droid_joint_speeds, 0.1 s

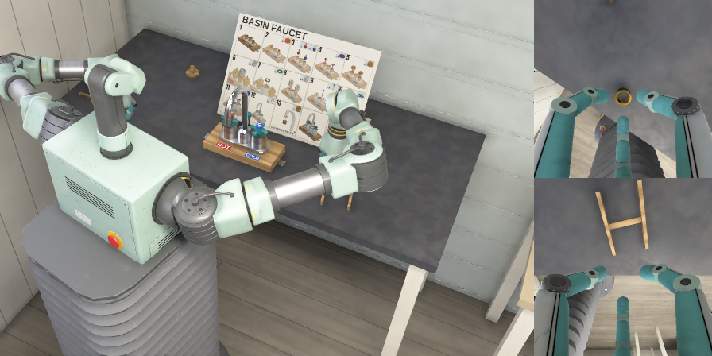R joints 105 41 -113 91 -107 93 -52, 540 -259 979, 0 -1 -100, -33 -95 0, 50, tips 0 -32 146, 29 17 146, -29 17 146. L joints 55 78 -65 121 -145 103 -1, 391 444 895, 14 16 -98, 97 -22 10, 41, tips 0 29 146, 25 -14 147, -25 -14 147. Torso joints 383. Base. Camera -598 -828 2205, 58 40 -71, 60 -80 3

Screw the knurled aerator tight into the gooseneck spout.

[0.00, 0.00, 0.00, 0.00, 0.00, 0.00, 0.00, 0.65, 0.000, 0.000, 0.000, 0.000, 0.000, 0.000, 0.000, 0.000, 0.000, -0.19, -0.06, -0.05, -0.10, -0.06, -0.25, 0.13, 0.75, 0.000, 0.005, 0.010, 0.038, -0.019, 0.020, -0.038, -0.019, 0.020, 0.000, 0.000, 0.000, 0.00]
